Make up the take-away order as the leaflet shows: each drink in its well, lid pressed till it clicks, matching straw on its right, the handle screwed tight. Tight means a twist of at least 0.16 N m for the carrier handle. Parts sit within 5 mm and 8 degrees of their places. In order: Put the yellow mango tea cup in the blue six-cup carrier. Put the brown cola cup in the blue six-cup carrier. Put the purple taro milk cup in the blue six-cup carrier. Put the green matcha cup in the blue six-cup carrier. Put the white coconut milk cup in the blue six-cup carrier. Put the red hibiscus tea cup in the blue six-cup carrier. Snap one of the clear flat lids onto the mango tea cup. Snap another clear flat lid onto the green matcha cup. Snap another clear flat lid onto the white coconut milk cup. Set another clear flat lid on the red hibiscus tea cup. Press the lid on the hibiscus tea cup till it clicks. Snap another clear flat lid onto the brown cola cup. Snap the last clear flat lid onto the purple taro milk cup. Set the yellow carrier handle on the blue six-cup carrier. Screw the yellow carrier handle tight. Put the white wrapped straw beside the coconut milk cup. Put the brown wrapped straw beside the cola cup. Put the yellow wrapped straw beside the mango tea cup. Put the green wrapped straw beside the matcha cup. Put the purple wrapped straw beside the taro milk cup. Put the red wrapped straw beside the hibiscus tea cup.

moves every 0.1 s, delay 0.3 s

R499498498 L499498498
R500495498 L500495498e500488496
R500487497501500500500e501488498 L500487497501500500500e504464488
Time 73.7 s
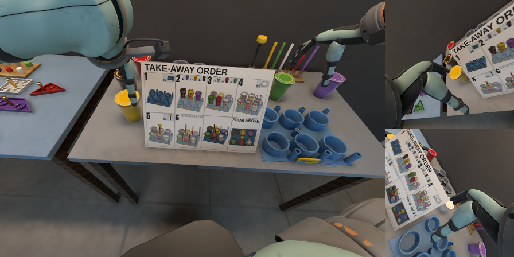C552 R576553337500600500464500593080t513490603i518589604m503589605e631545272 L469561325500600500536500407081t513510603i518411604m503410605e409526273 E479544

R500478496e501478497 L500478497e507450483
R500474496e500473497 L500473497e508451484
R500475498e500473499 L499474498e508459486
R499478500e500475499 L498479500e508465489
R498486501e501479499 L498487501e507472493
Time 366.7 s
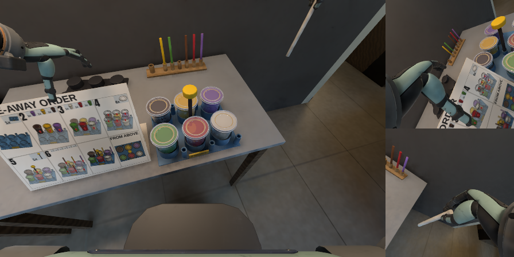C556 R593548393500600500502500600006t513530605i520548605m506549606e597531301 L428567327500600500476500403081t513524595i518398596m503397597e372529250 E500552

hold
hold
hold
hold
R493504488500499500500
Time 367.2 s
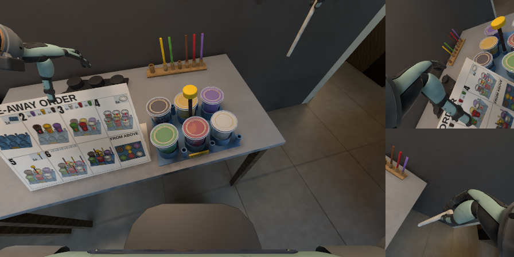C556 R593547393500600500502500600006t513530605i520548605m506549606e597531302 L428567327500600500476500403081t513524595i518398596m503397597e371529250 E500552

R486510477500498500500
R481516469500496500500
R477520464500495501500
R474522461499495501500
R472523460499495501500
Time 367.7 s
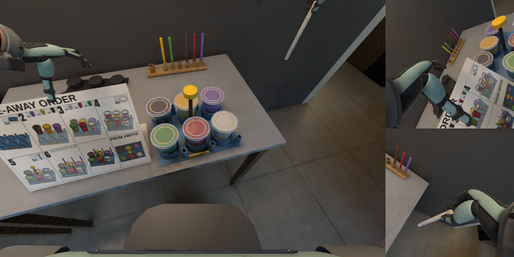C556 R590550388501600500500500600006t513530605i520548605m506549606e604534298 L428567327500600500476500403081t513524595i518398596m503397597e372529250 E500552

R471523460499495501500
R472523460498495501500
R472523460498495500500
R472523460499495501500
R473522460499495501500
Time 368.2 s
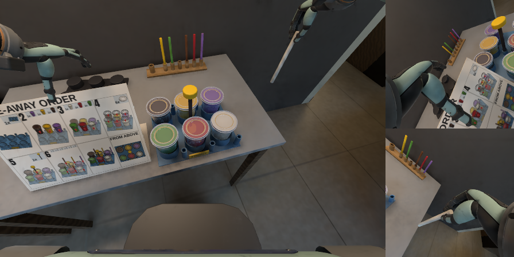C556 R574564366500600501490499600006t513530605i520548605m506549606e620540284 L428567327500600500476500403081t513524595i518398596m503397597e372529250 E500552

R472523460499495501500
R472523460499495500500
R473522461499495500500
R475520464499495500500
R478517468499496501500
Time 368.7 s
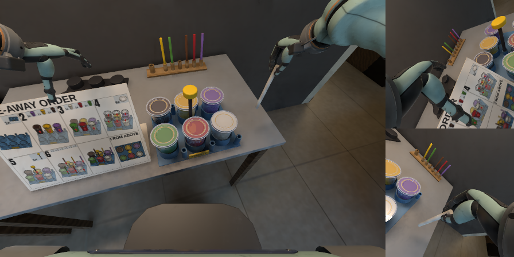C556 R559577345500600501481499598006t513530605i520548605m506549606e624542278 L428567327500600500476500403081t513524595i518398596m503397597e371529250 E500552

R484513476499497501500
R489509484
R494504491
hold
hold
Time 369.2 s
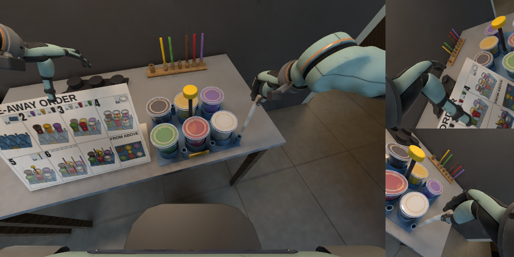C556 R548586330500600501475499597006t513530605i520548605m506549606e624545279 L428567327500600500476500403081t513524595i518398596m503397597e372529251 E500552

hold
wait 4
R501500500
R502503502
R502504501
R501505500
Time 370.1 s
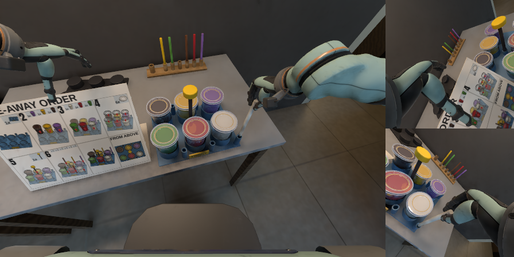C556 R547587328500600500474500597006t513530605i520548605m506549606e623545280 L428567327500600500476500403081t513524595i518398596m503397597e372529250 E500552

R501506499
R501506499
R500506499
R500507499
hold
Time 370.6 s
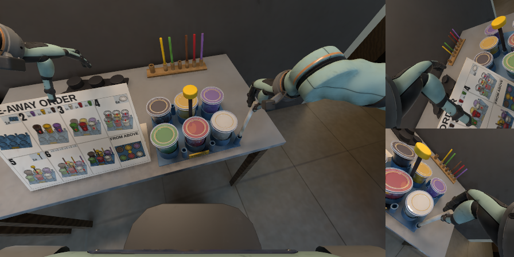C556 R547590329500600500474500597006t513530605i520548605m506549606e624547280 L428567327500600500476500403081t513524595i518398596m503397597e372529250 E500552

hold
hold
R500507498
R500515498
R500521497
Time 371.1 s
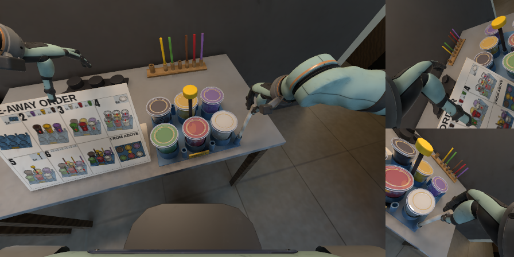C556 R547593329500600500474500597006t513530605i520548605m506549606e624549280 L428567327500600500476500403081t513524595i518398596m503397597e372529250 E500552

R500522497
R500517497
R500510498
hold
R500500499
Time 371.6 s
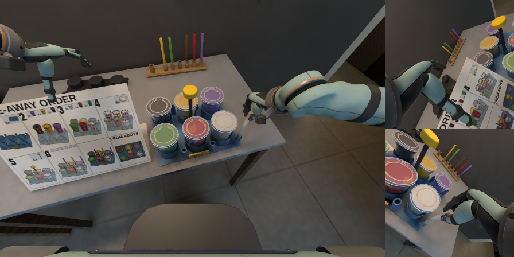C556 R547603328500600500474500597006t513530605i520548605m506549606e623556279 L428567327500600500476500403081t513524595i518398596m503397597e372529250 E500552

hold
hold
Rt500503499i500499500m499498499
Rt500501500m500499500
Rt500499500i500501500m500501500
Rt500498500i500502500
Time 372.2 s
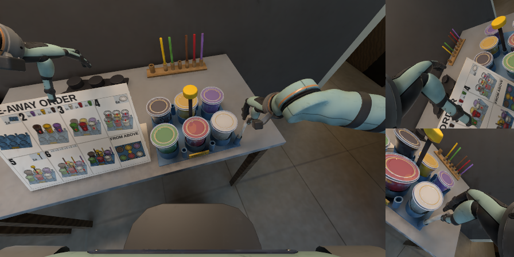C556 R547605328500600500474500597006t513530605i520548605m506549606e623557279 L428567327500600500476500403081t513524595i518398596m503397597e372529250 E500552

Rt500498500i500503500m500502500
Rt500497500i500503500m500503500
Rt500494500i500506500m500506500
Rt500494499i500506500m500506499
hold
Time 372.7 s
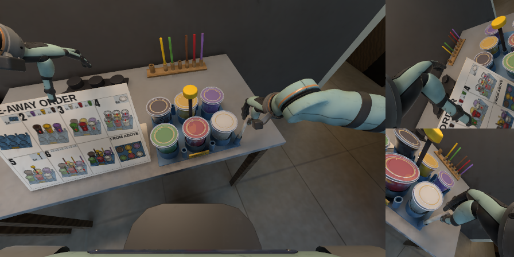C556 R547605328500600500474500597011t513527605i520551605m506551606e623557279 L428567327500600500476500403081t513524595i518398596m503397597e372529250 E500552

hold
Rt500499500
hold
R500498499
R500493499t500501500
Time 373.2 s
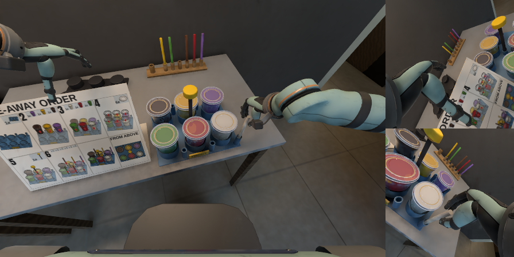C556 R547605328500600500474500597022t513522604i520556605m506557605e623557279 L428567327500600500476500403081t513524595i518398596m503397597e372529250 E500552

R500487498
R501482499
R501480499
R500487499
hold
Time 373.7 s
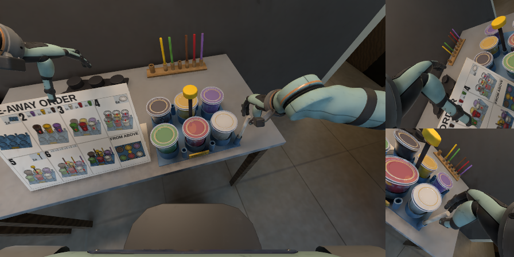C556 R547600328500600500474500597022t513522605i520556605m506557605e624554279 L428567327500600500476500403081t513524595i518398596m503397597e372529250 E500552

hold
hold
hold
R500489498t500497500i500503500m500502500
R500481498
R500481499
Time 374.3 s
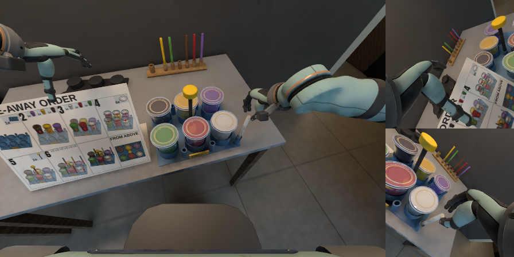C556 R547597328500600500474500597022t513522605i520556605m506557605e624552280 L428567327500600500476500403081t513524595i518398596m503397597e372529250 E500552

R500486499
R501492499
hold
hold
hold
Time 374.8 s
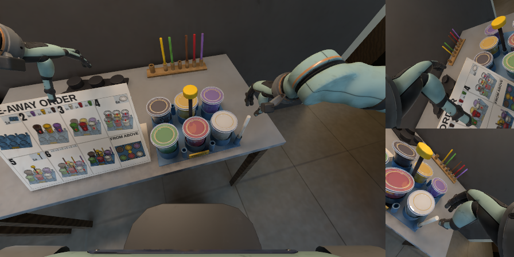C556 R547590328500600500474500597027t512519605i520559605m506559605e624547280 L428567327500600500476500403081t513524595i518398596m503397597e372529251 E500552

hold
B500500501
B503499508
B510497520
B517495534
B523493547
B528492558
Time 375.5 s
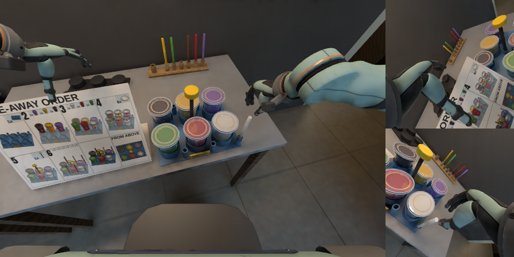C556 R547590328500600500474500597027t512519605i520559605m506559605e624547279 L428567327500600501476501403081t513524595i518398596m503397597e372529252 E500552

B532492565
B534491570
B534491572
B534491571
B532492566
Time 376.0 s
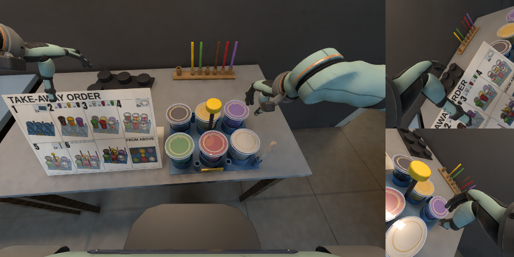C556 R547590328500600500474500597027t512519605i520559605m506559605e624547275 L428567327500600500476500403081t513524595i518398596m503397597e371529252 E500552

B528493558
B523494548
B517495535
B510497521
hold
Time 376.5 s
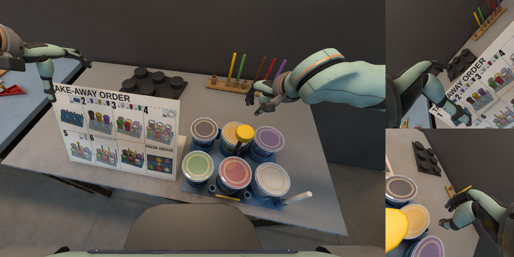C557 R547590328500600500474500597027t512519605i520559605m506559605e624547275 L428567327500600500476500403081t513524595i518398596m503397597e371529251 E500552

hold
hold
R500499500
hold
hold
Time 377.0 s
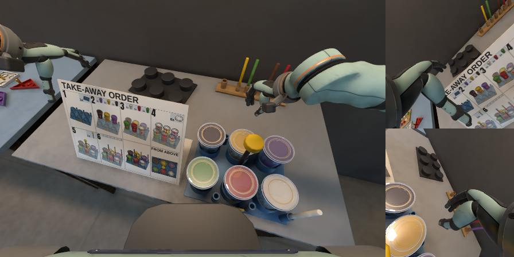C556 R547590328500600500474500597027t512519605i520559605m506559605e624547279 L428567327500600500476501403081t513524595i518398596m503397597e372529250 E500552

hold
hold
R508497509500501500500
R516496523500503500500
R522496534500504500500
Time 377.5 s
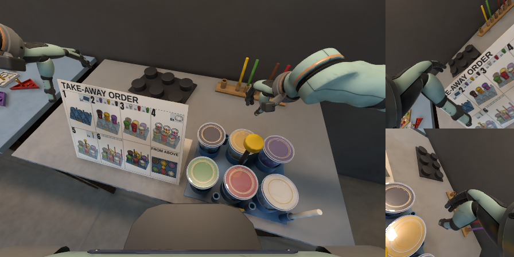C556 R547590328500600500474500597027t512519605i520559605m506559605e624547279 L428567327500600500476500403081t513524595i518398596m503397597e372529250 E500552

R527496541501504500500
R529496544501505500500
R530495544501505500500
R530494544501505499500
R530494545501506499500
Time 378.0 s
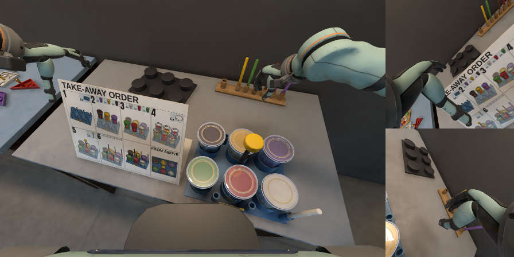C556 R558589345500600500480500598027t512519605i520559605m506559605e624547279 L428567327500600500476500403081t513524595i518398596m503397597e372529250 E500552

R529495545501506500500
R529495545501505500500
R529495545501505499500
R529494544501505499500
R527495540502505500500
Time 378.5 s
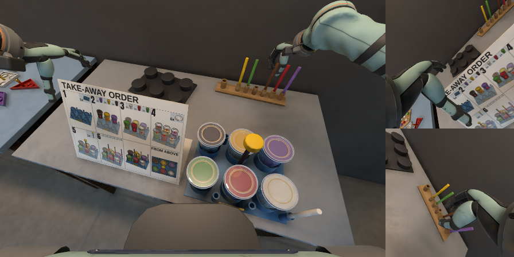C556 R574587370499600499490501599027t512519605i520559605m506559605e619550285 L428567327500600500476500403081t513524595i518398596m503397597e372529250 E500552

R523496535502505499500
R517496527
R511496518501502499500
R506497508
hold
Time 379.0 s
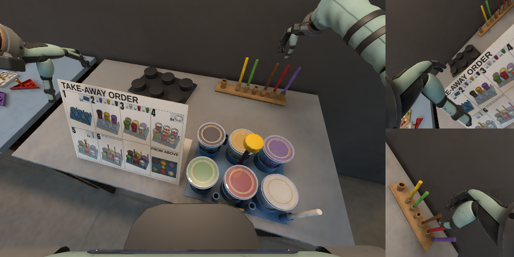C556 R589585393500600499498501600027t512519605i520559605m506559605e604551298 L428567327500600500476500403081t513524595i518398596m503397597e371529250 E500552

R500498499
hold
hold
hold
hold
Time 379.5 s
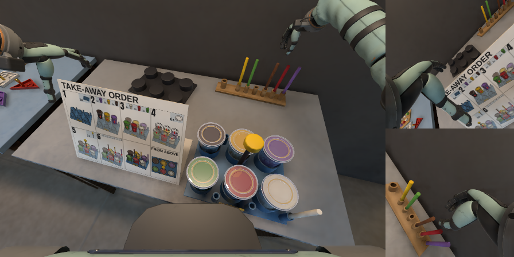C556 R590584396500600500500500600027t512519605i520559605m506559605e602550300 L428567327500600500476500403081t513524595i518398596m503397597e372529250 E500552

hold
R500507498
R500517499
R500524499
R500527499
R500526499
R500522498
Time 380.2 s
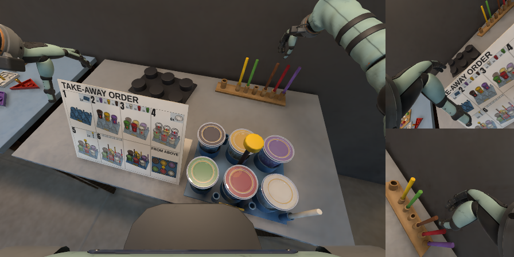C556 R590590396500600500500500600027t512519605i520559605m506559605e602552300 L428567327500600500476500403081t513524595i518398596m503397597e372529250 E500552

R500516498
R500511498
R500505499
hold
hold
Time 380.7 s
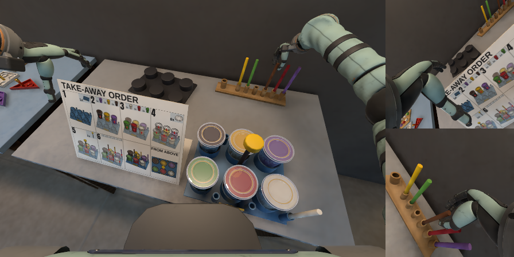C556 R590602396500600500500500600027t512519605i520559605m506559605e602559300 L428567327500600500476500403081t513524595i518398596m503397597e372529250 E500552

hold
Rt500506500i500495500m500495500
hold
Rt500506500i500495500m500495500
Rt500505500i500494500m500495500
Rt500505500i500495500m500495500
R500498498t500505500i500494500m500495500
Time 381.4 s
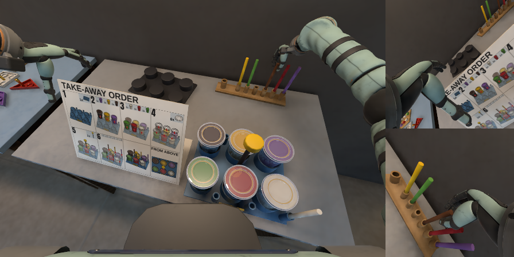C556 R590604396500600500500500600020t513523605i520556605m506556605e601560300 L428567327500600500476500403081t513524595i518398596m503397597e372529250 E500552

Rt500505500i500494500m500494500
Rt500505500i500494500m500494500
Rt500502500i500496500m499499500
Rt500503499i500499499m499499499
hold
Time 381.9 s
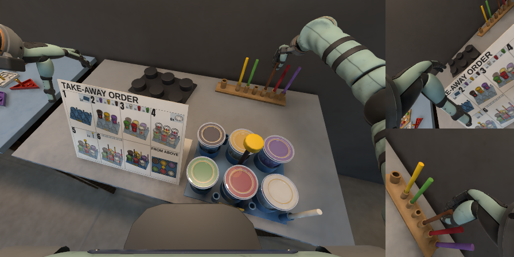C556 R590603396500600500500500600007t513529605i520548606m506549606e601560300 L428567327500600500476500403081t513524595i518398596m503397597e372529250 E500552

hold
hold
R500484499
R500469498501500500500
R498458495
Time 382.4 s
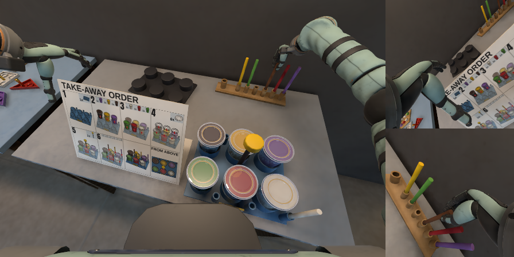C556 R590603396500600500500500600006t513529605i520547605m505549606e601560300 L428567327500600500476500403081t513524595i518398596m503397597e372529250 E500552

R493454490500499501500
R483464478500497501500e515483491
R472478465500496500500e523488483
R467488457499495500500
R465493456499495500500
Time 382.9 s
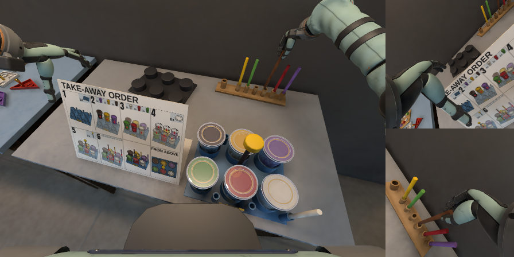C556 R587585393500600501499499600006t513529605i520547605m505549606e607551297 L428567327500600500476500403081t513524595i518398596m503397597e372529250 E500552

R465494456499495501500
R465494457499495501500
R465494457499495501500
R464494456498495501500
R464494456498495500500
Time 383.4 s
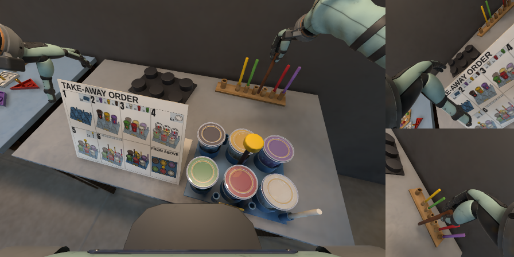C556 R571580373500600502491498600006t513529605i520547605m505549606e616548289 L428567327500600500476500403081t513524595i518398596m503397597e371529250 E500552

R465495457499495500500
R465495457499495501500
R465494457499495501500
R468494460499496501500
R472495465499496500500
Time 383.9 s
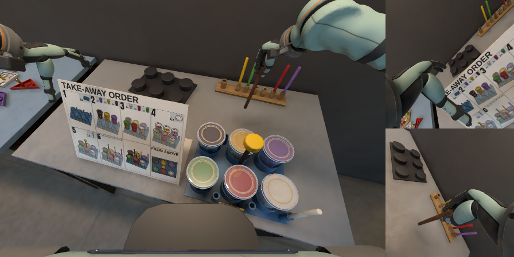C556 R550577348501600501481499598006t513529605i520547605m505549606e618543286 L428567327500600500476500403081t513524595i518398596m503397597e372529250 E500552

R478496473499497500500
R486497481499498501500
R494498490
R498499496
hold
